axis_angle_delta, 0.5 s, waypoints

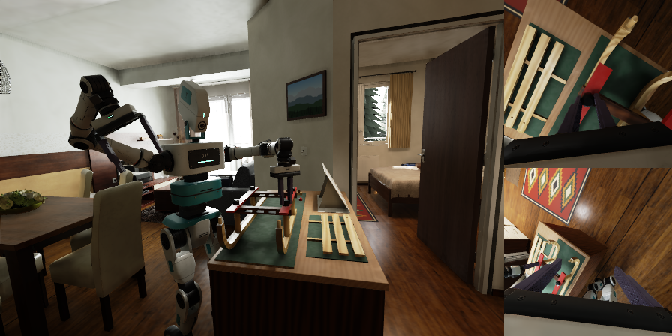R 407 -436 445, 26 32 -91, -60 -69 -42, 128. L 597 105 200, 0 0 -100, -42 -91 0, 30. Base. Camera 1195 -729 504, -69 71 -14, 73 69 -5

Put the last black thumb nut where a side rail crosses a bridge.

right position: 0.0 0.0 0.0; rotation: -0.16 0.06 -0.98 0.5
left position: 0.0 0.1 0.0; rotation: 0.27 -0.30 0.92 0.1; gripper: 4.1
base: 0.0 0.0 0.0
